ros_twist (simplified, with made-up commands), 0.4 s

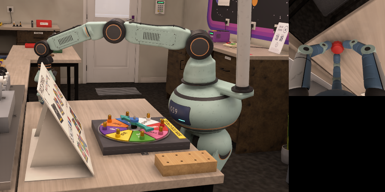R 529 -441 18, 0 0 -100, -20 98 0, 30, tips 0 -22 147, 21 12 146, -20 12 146. Base. Camera 1046 1192 500, -54 -80 -26, -84 54 5

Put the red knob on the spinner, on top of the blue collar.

twist: {linear: {x: -0.001, y: 0.001, z: -0.004}, angular: {x: 0.00, y: 0.00, z: 0.00}}
gripper: {position: 0.010}
thumb: {thumb_x: 0.000, thumb_y: 0.022, thumb_z: -0.014}
index: {index_x: -0.029, index_y: -0.017, index_z: -0.018}
middle: {middle_x: 0.029, middle_y: -0.014, middle_z: -0.019}
cmd_vel: {linear: {x: 0.000, y: 0.000}, angular: {z: 0.000}}
